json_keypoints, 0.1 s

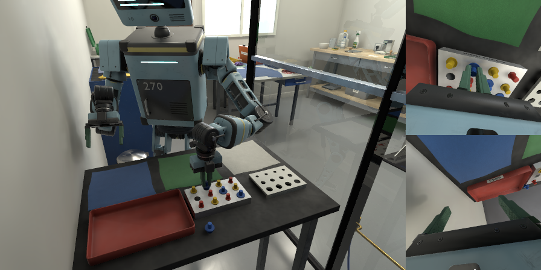R 432 -141 194, 63 22 -75, -34 94 -1, 110. L 445 258 58, -1 0 -100, -51 86 0, 13. Base. Camera 1164 374 629, -88 -15 -45, -17 99 -2
{"right": {"points": [356.3, -167.4, 283.3, 453.6, -202.5, 194.2, 410.0, -80.0, 193.3]}, "left": {"points": [446.4, 257.9, 177.5, 437.1, 271.9, 57.6, 453.5, 243.9, 57.5]}, "base": [0.0, 0.0, 0.000]}

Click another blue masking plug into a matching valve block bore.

{"left": {"points": [447.0, 258.4, 173.5, 438.8, 270.8, 53.6, 453.2, 246.4, 53.5]}}
